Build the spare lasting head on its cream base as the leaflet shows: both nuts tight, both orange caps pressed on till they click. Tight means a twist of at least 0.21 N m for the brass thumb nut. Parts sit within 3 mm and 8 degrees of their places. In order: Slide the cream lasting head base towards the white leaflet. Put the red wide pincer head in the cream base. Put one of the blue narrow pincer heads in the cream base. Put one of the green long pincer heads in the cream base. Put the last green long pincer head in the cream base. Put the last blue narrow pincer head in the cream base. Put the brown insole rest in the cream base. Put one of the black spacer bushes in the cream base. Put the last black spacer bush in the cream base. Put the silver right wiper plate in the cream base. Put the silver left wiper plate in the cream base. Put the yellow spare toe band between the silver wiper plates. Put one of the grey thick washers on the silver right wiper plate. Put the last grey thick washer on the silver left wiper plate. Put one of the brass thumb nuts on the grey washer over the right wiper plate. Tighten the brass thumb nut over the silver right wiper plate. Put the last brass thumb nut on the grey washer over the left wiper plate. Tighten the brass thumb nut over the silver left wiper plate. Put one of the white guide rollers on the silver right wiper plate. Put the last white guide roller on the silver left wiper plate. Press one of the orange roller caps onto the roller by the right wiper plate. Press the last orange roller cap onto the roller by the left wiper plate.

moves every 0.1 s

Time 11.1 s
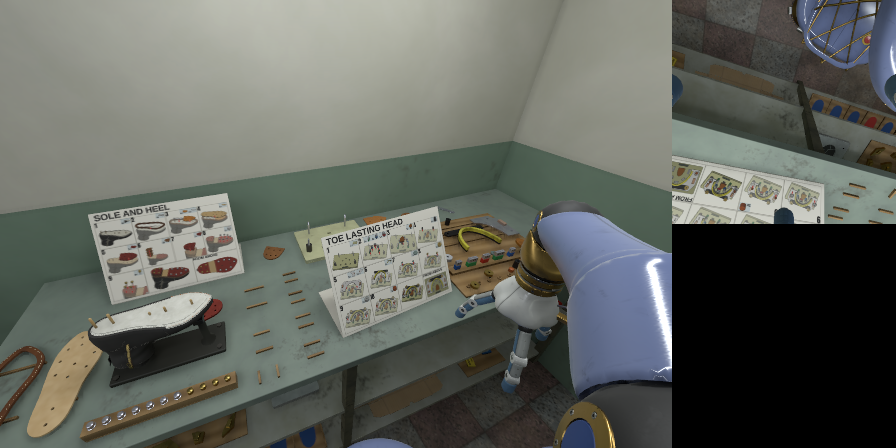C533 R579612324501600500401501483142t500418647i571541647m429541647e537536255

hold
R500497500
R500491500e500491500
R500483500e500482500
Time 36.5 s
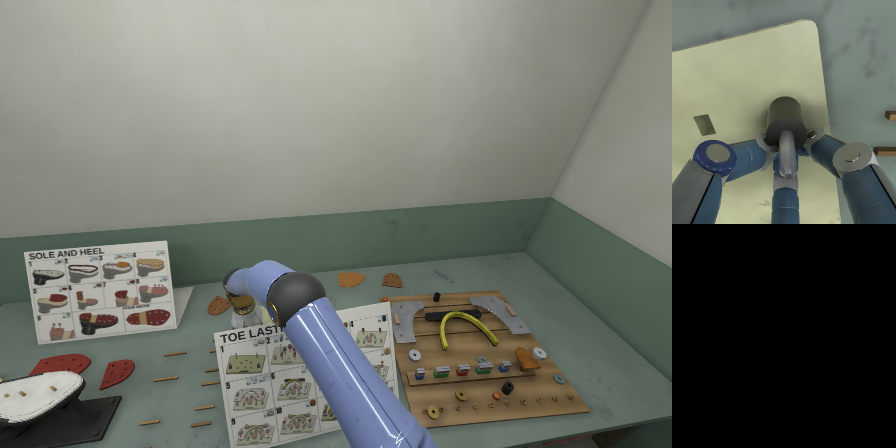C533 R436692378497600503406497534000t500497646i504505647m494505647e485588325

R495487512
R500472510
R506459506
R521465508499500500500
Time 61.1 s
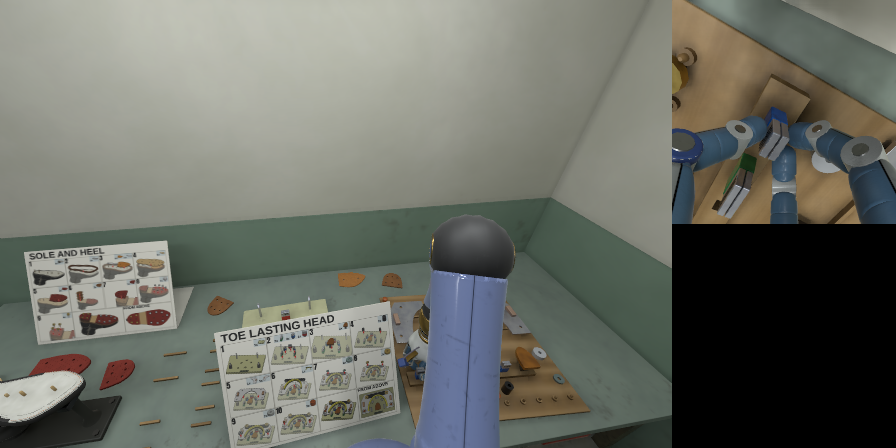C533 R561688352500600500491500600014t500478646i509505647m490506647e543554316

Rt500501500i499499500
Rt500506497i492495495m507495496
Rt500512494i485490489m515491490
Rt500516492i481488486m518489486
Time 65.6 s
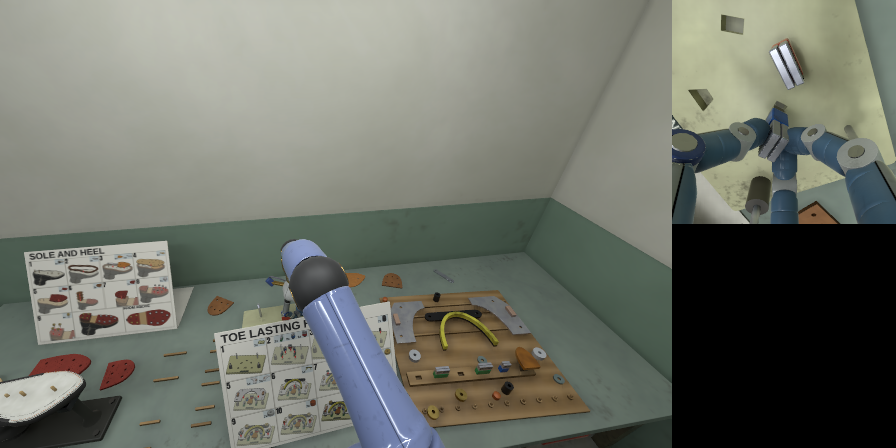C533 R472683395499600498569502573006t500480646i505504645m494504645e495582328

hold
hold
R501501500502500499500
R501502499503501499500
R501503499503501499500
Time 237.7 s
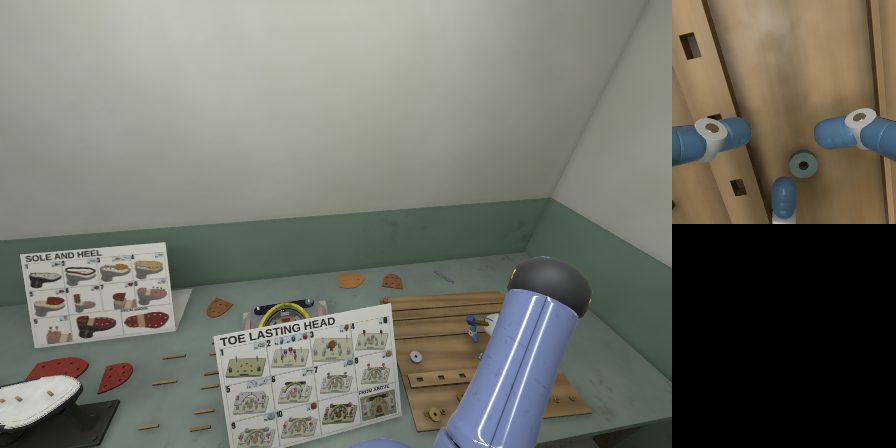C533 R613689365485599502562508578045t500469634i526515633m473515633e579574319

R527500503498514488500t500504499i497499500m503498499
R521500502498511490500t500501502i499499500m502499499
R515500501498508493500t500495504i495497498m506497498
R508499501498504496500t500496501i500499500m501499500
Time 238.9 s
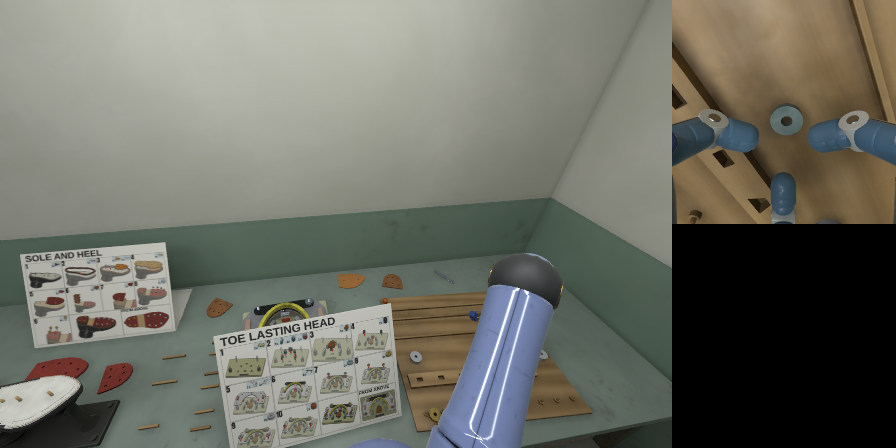C533 R622691367500600500578500563037t500473633i523513632m477513632e574578325

R496518503500503500500
R499515501
R500508500
hold
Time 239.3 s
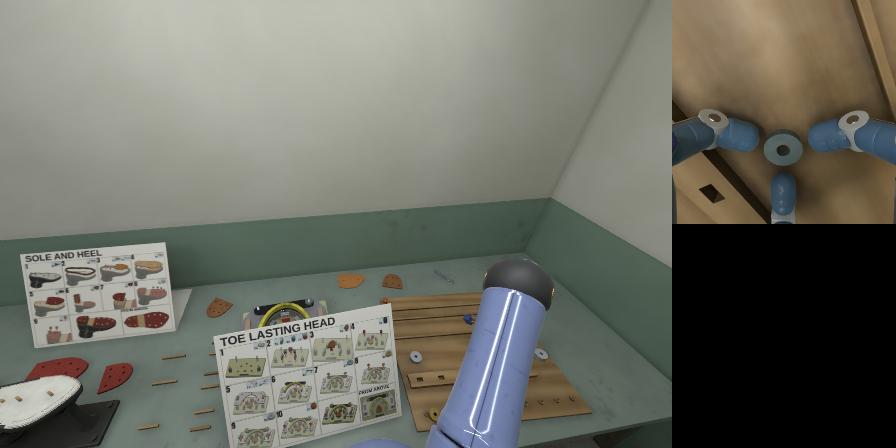C533 R621698368500600500580500560037t500473633i523513632m477513632e575582327

hold
Rt500503500i498499500m502499500
R500500500t500508500i493496500m507496500
Rt500512500i490494500m510494500
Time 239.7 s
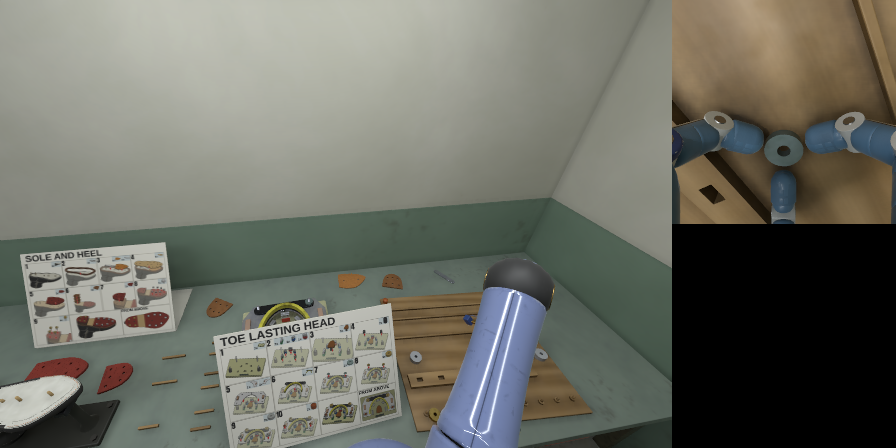C533 R621698368500600500580500560032t500476633i521512633m479512633e575581327

Rt500500499i499500499m501500499
Rt500501498i497498498m504498498
Rt500501498i497499497m503499497
Rt500504499i494497498m505497498
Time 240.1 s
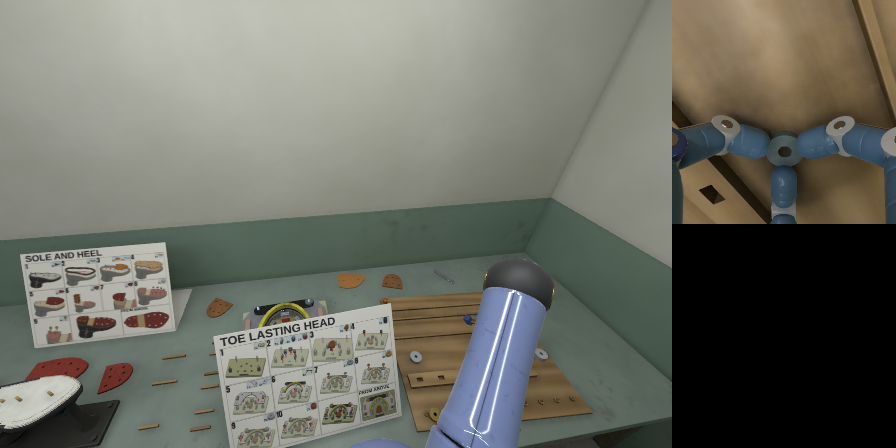C533 R621698368500600500580500560020t500481631i516509631m485509631e575581327

Rt500500501i500500501m500500501
Ri500500501m500500501
Rt500502499i497498498m503498498
Rm503498498
Rt500503499i496498498m504498498
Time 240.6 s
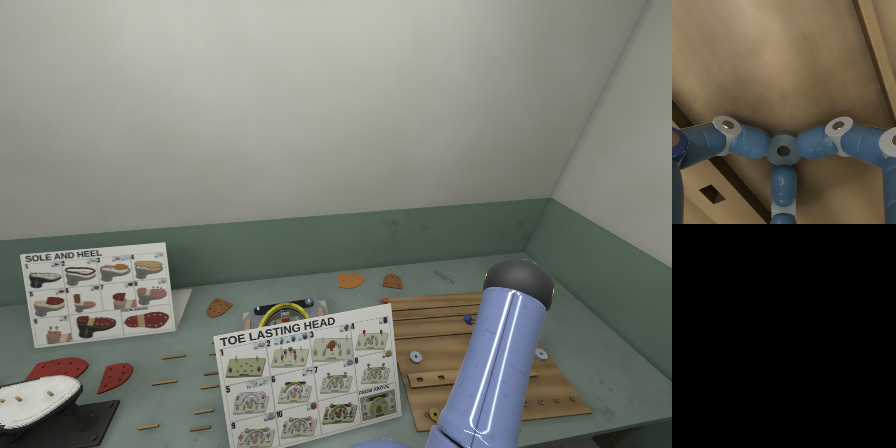C533 R621698368500600500580500560020t500481632i515509632m485509632e575581327

Rt500503499m505498498
Rt500504498i495497497m506497497
Ri494497497
Rt500505498i493496496m507496496
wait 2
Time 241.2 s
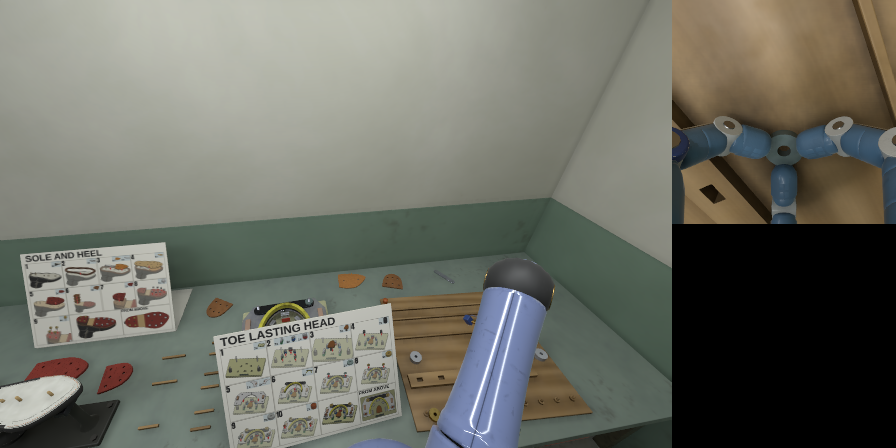C533 R621698368500600500580500560020t500482632i515509632m485509632e575581327

hold
R500495500
R500489500
R500483500
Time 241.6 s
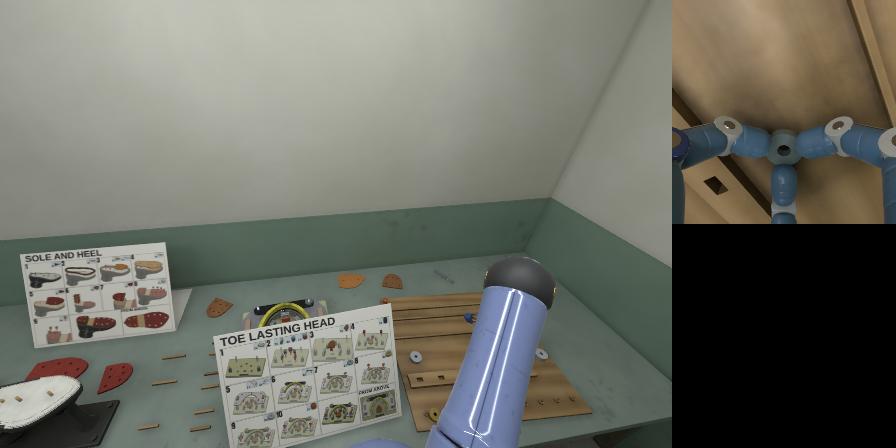C533 R621695368500600500580500560020t500482633i515509632m485509632e575580327

R500480500
R500482500
R500485500
R500492500
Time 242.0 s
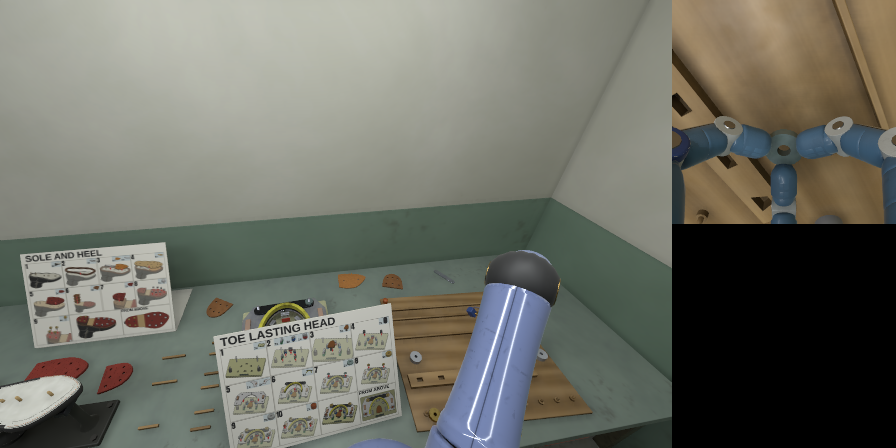C533 R621688368500600500580500560020t500482633i515509632m485509632e573576325

hold
hold
hold
B497502500
B487506500
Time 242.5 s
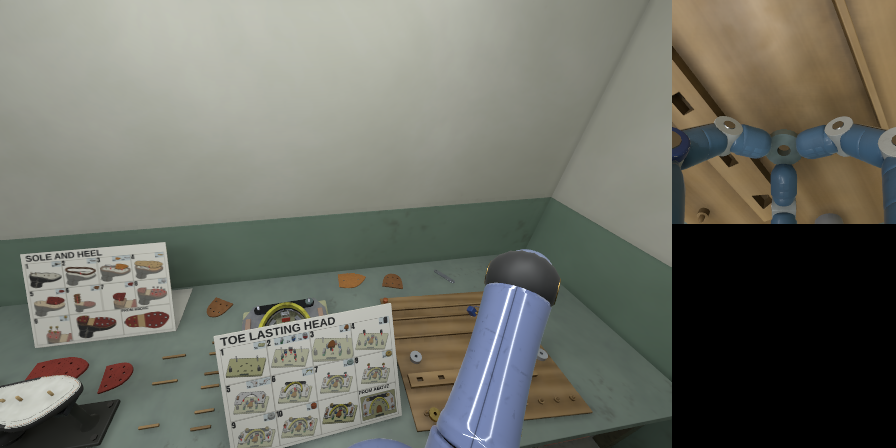C533 R621688368500600500580500560020t500482633i515509632m485509632e573576324

R500499499 B477511500
B474512500
B480510500
B490506500
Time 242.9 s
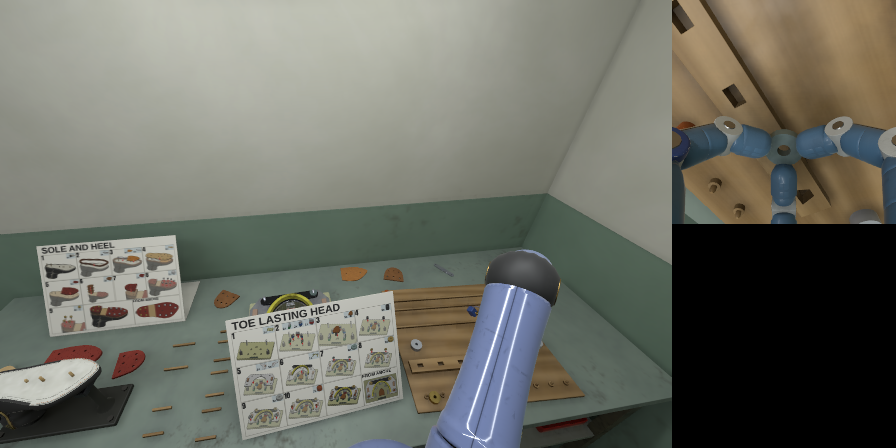C533 R621688368500600500580500560020t500482633i515509632m485509632e573576325

B498510500
B501520500
B501534500
B501543500
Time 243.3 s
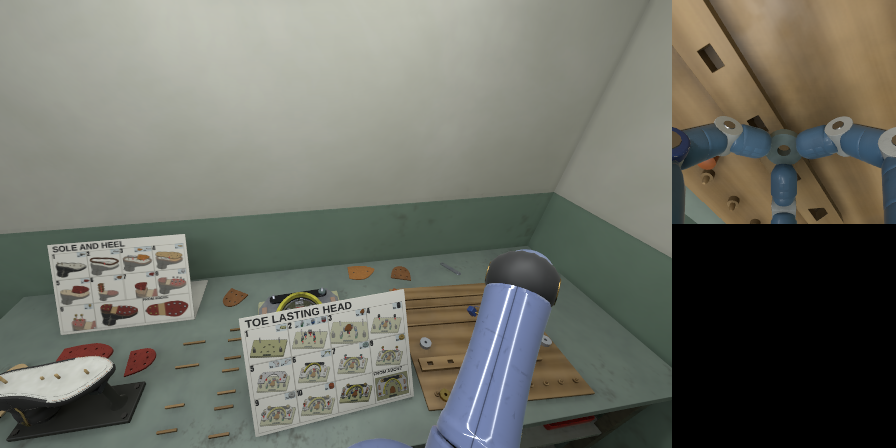C533 R621688368500600500580500560020t500482633i515509632m485509632e575576325

B501550500
B501551500
B501551500
B501546500
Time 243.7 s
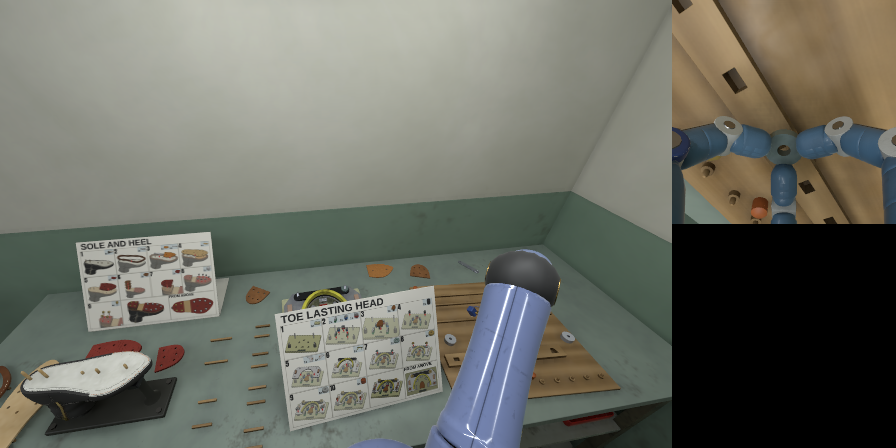C533 R621688368500600500580500560020t500482633i515509632m485509632e575576325

B501538500
B501526500
B500514500
hold
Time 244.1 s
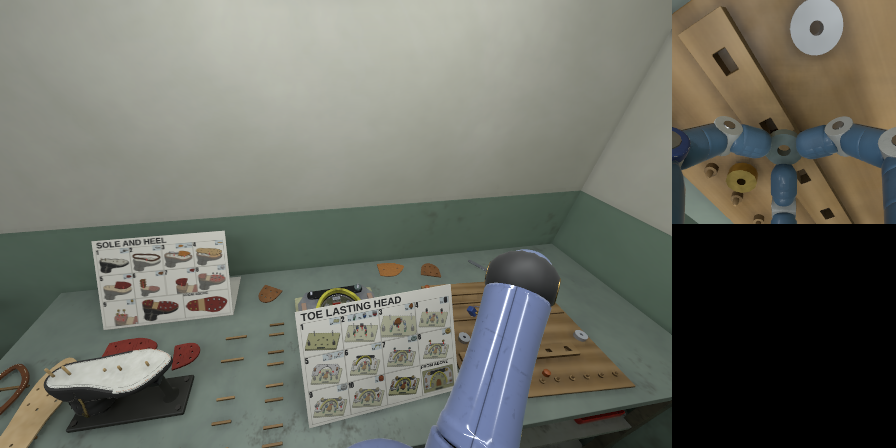C533 R621688368500600500580500560020t500482633i515509632m485509632e573575325

hold
hold
hold
R499489501
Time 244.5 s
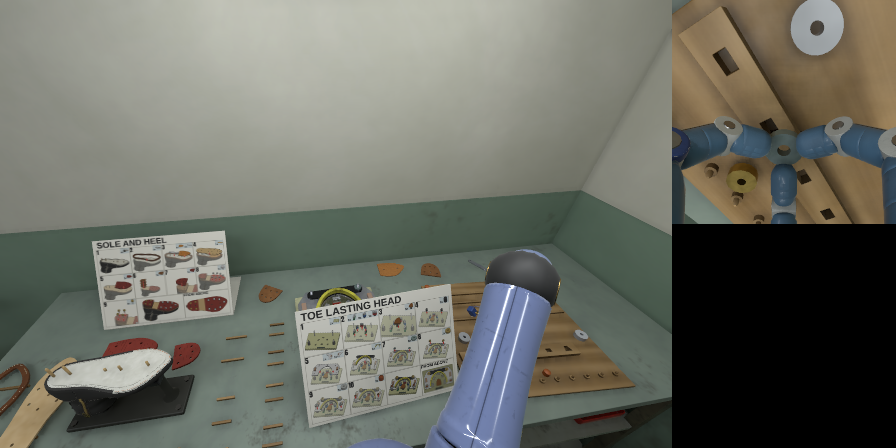C533 R621688368500600500580500560020t500482633i515509632m485509632e573576325

R498479504500499500500
R493469515500498500500
R488467527500496500500
R483472538500495500500
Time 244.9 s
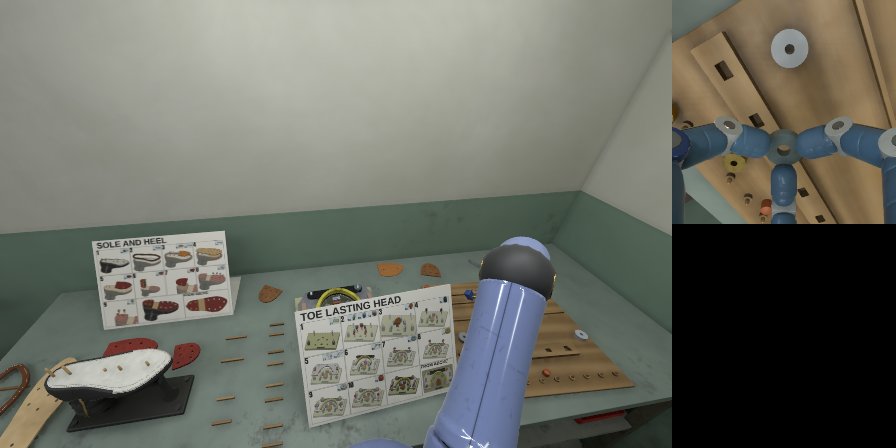C533 R617675376500600500577500563020t500482633i515509632m485509632e569572324

R480482544500494500500
R478490549500493500500
R477496549500493500500t500505496i493497496m507497496
R473499547500493500500
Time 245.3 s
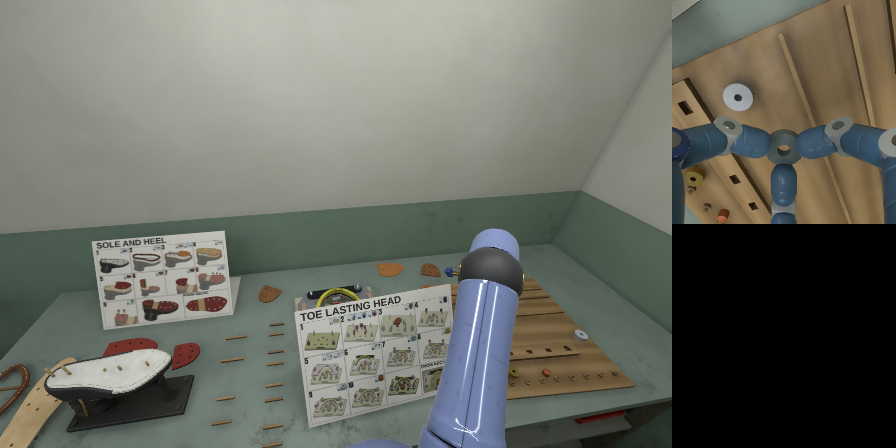C533 R608671395500600499571500570020t500482632i515509632m485509632e565579331

R468500544500492500500
R462500539501491500500
R457500533501490500500
R453500526501490500500
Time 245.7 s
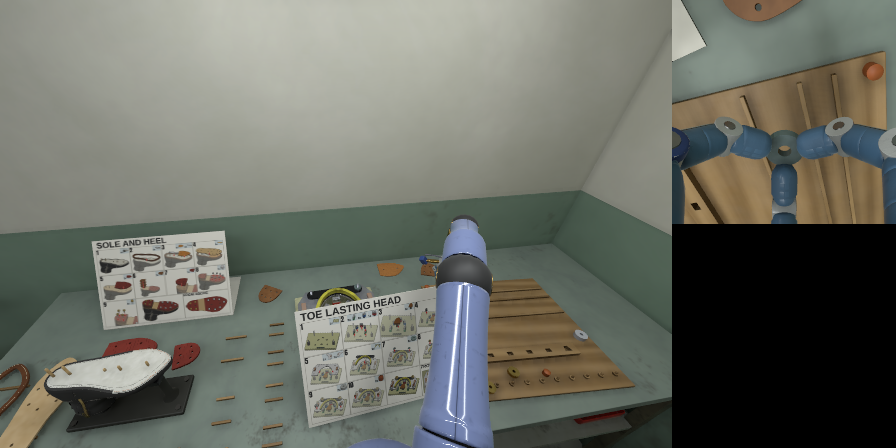C533 R591671411500600499561500579020t500482632i515509632m485509632e559589338

R449500521500490500500
R448499515500490500500
R446500510501490501500
R446500505501490501500
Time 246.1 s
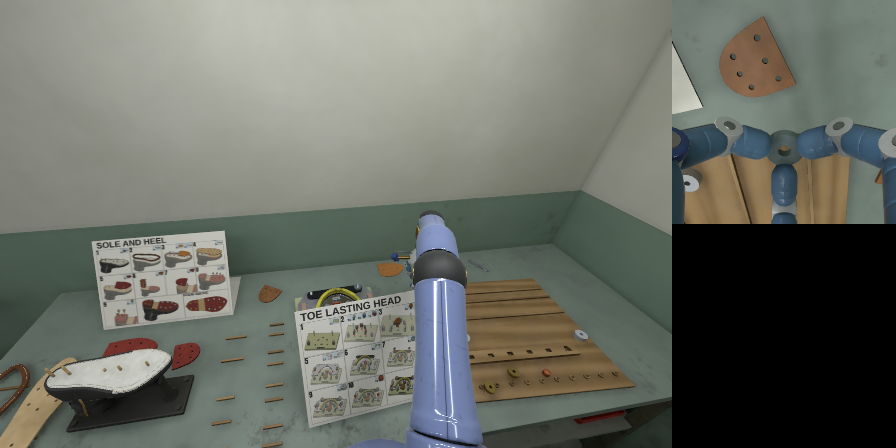C533 R570672417500600500549500587020t500482632i515509632m485509632e549589341

R445499501500490500500
R445499500500490500500
R444499499500491501500
R446499498500491501500
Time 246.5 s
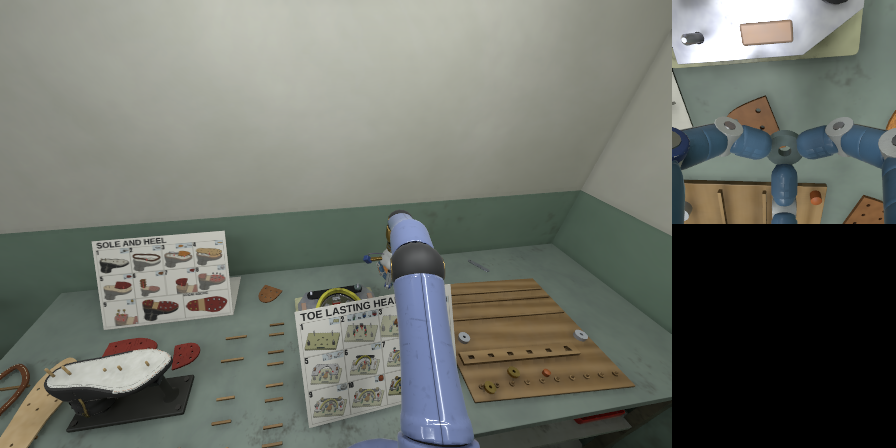C533 R547671417500600500537500593020t500482632i515509632m485509632e538584340

R446500498500490500500
R445500499500490500500
R445500499500491500500
R445499498499491500500
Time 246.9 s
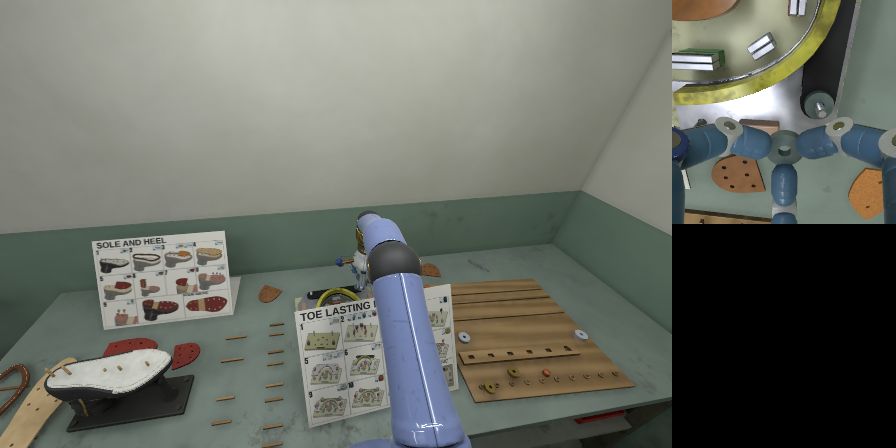C533 R524672416500600500524500597020t500482632i515509632m485509632e527582339

R446499498499490501500t500504498m508496495
R446500499500490501500
R447501499500491500500
R448502499500491500500
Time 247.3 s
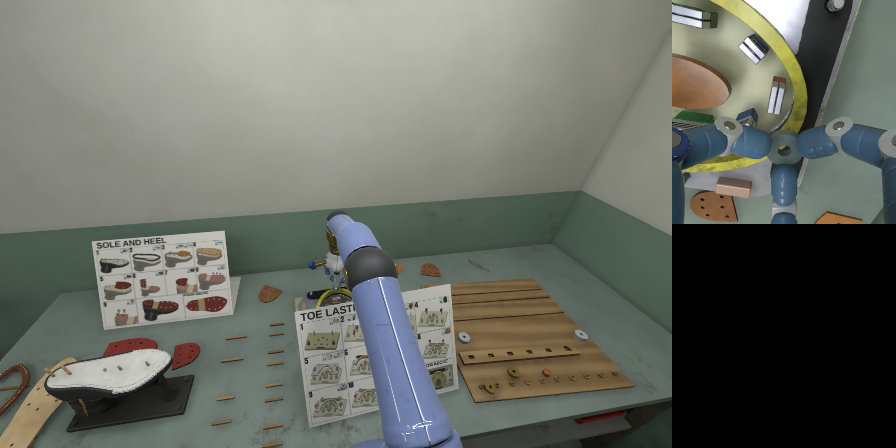C533 R502672416500600500510500599020t500482632i515509632m485509632e517586339

R451503499500491501500
R455506499500492501500
R460508499501493500500
R469511499501495500500
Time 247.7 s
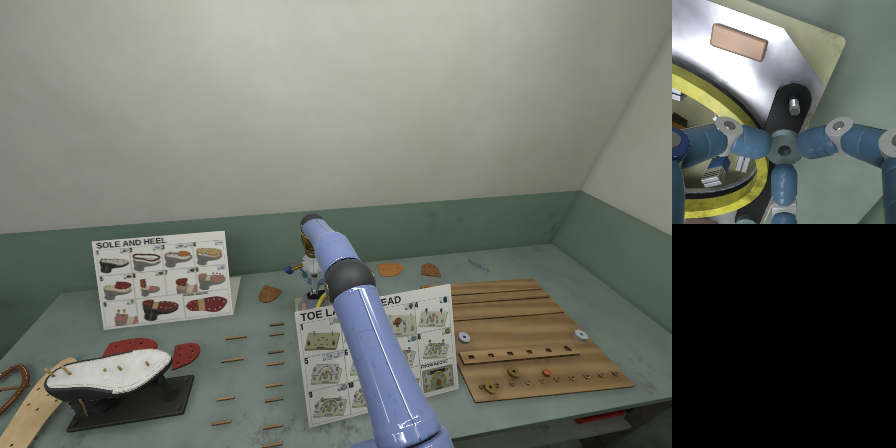C533 R483674415500600500499500600020t500482632i515509632m485509632e508593339

R480512500500497501500
R491508500
R498503500
R500499500501500500500
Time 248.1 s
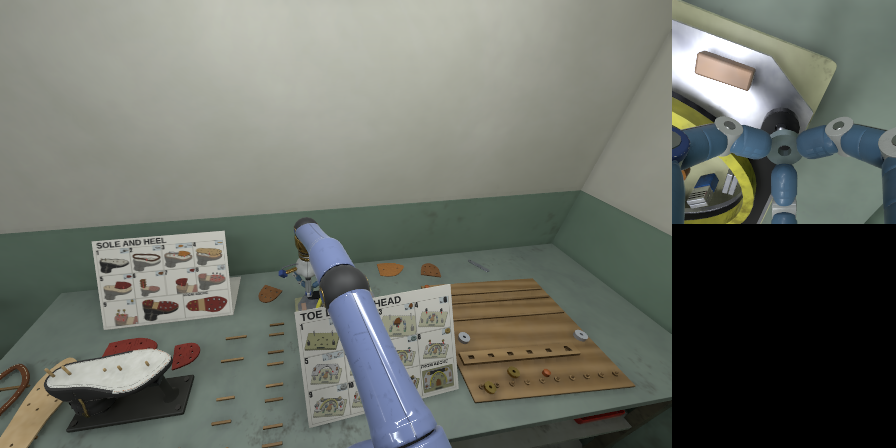C533 R480677415500600499497501600020t500482632i515509632m485509632e506598340

hold
hold
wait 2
R501500499
R503501499
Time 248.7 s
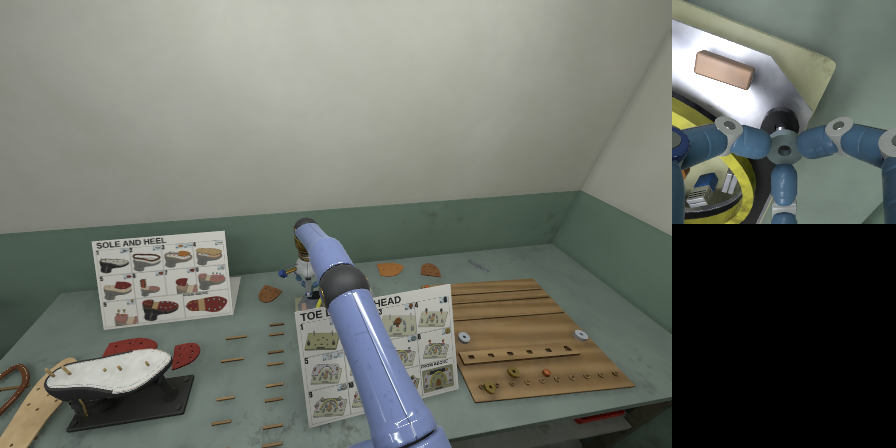C533 R480677415500600500497500600020t500482632i515509632m485509632e505597340

R503502499
R502504499
R501505499
R500505500
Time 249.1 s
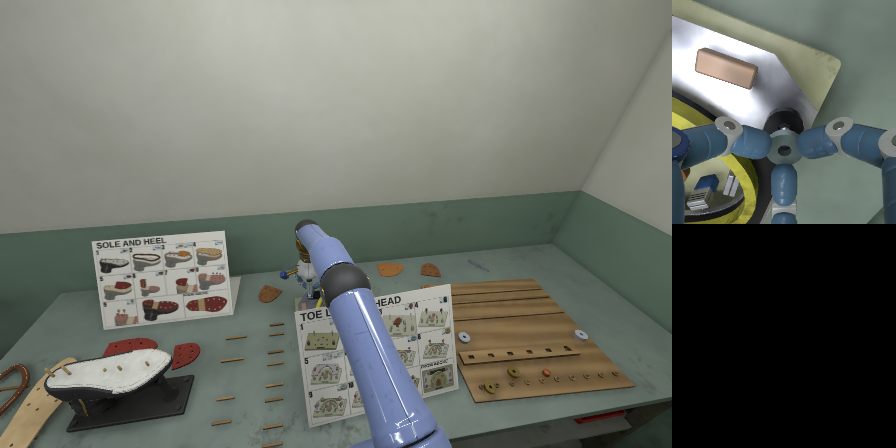C533 R481678415500600500497500600020t500482632i515509632m485509632e506596340

R500505500
R500505500
R500505500
R500505500
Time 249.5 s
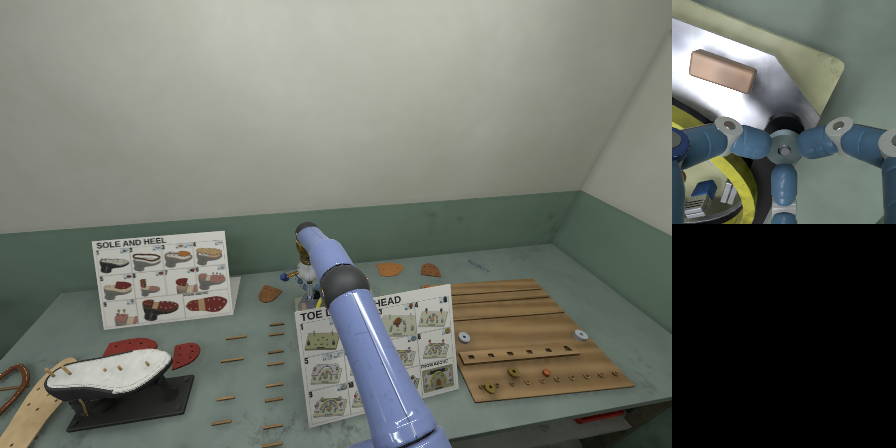C533 R481681415500600500497500600020t500482632i515509632m485509632e506598340

R500505500
R500505500
R500505500
R500505500
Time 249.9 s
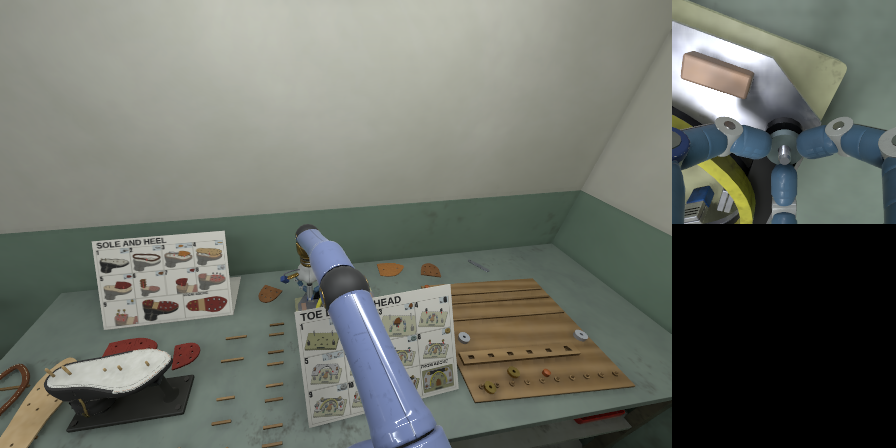C533 R481683415500600500497500600020t500482632i515509632m485509632e506599340

hold
R500501500
R500500500
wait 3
Rt500503498m508497494
